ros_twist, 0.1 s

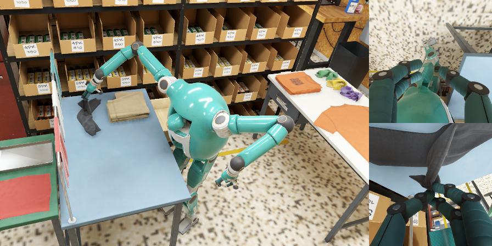R 368 -717 923, 40 -34 -85, 75 66 9, 0, tips 0 -1 144, 12 11 145, -12 -2 146. L 162 415 961, -11 -23 -97, 91 -41 0, 27, tips 0 23 146, 12 -21 147, -12 -21 147. Base. Camera 1125 980 2279, -55 -52 -65, -74 66 10

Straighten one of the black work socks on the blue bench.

right_twist: {linear: {x: -0.032, y: 0.000, z: -0.041}, angular: {x: 0.00, y: 0.00, z: -0.18}}
right_gripper: {position: 0.000}
right_thumb: {thumb_x: 0.000, thumb_y: 0.000, thumb_z: 0.000}
right_index: {index_x: 0.000, index_y: 0.000, index_z: 0.000}
right_middle: {middle_x: 0.000, middle_y: 0.000, middle_z: 0.000}
left_twist: {linear: {x: 0.000, y: 0.000, z: 0.000}, angular: {x: 0.00, y: 0.00, z: 0.00}}
left_gripper: {position: 0.027}
left_thumb: {thumb_x: 0.000, thumb_y: 0.000, thumb_z: 0.000}
left_index: {index_x: 0.000, index_y: 0.000, index_z: 0.000}
left_middle: {middle_x: 0.000, middle_y: 0.000, middle_z: 0.000}
cmd_vel: {linear: {x: 0.000, y: 0.000}, angular: {z: 0.00}}
